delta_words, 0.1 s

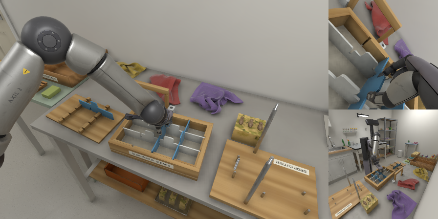R -15 569 513, 0 100 1, 38 -1 93, 21, tips 13 15 105, 13 59 106, 5 38 53, -9 36 48. Base. Camera 651, -1 68 73, 100 2 0

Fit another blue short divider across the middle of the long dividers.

R left 1 down 10 tipleft 1 close 14t500503500i500497500m500500500r500500500
